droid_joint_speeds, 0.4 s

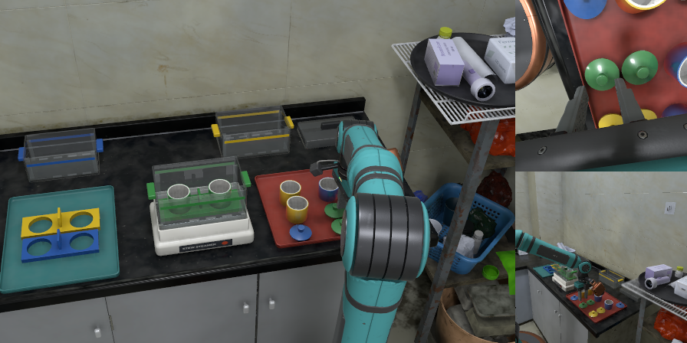R joints -5 -9 126 0 63 70, 519 42 802, -1 1 -100, 91 42 0, 36. Base. Camera -653 77 1893, 75 12 -65, 18 -98 2

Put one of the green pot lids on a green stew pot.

[0.00, 0.00, 0.01, 0.00, -0.01, 0.00, 0.67, 0.000, 0.000, 0.000]
